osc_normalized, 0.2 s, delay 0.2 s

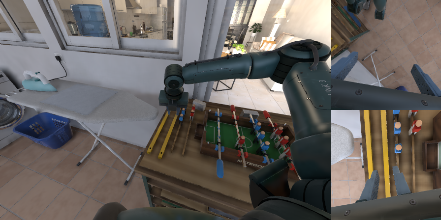R 494 -228 137, 28 -17 -94, -52 -86 -1, 29. L 266 232 394, 0 0 -100, 0 100 0, 110. Base. Head -22 38. Camera 110 -32 482, 73 -30 -61, -37 -93 0

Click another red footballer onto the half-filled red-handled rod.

[0.066, -0.263, -0.048, 0.031, 0.031, -0.071, 0.47, 0.000, 0.000, 0.000, 0.000, 0.000, 0.000, -1.00, 0.000, 0.000, 0.000, 0.000, 0.000]
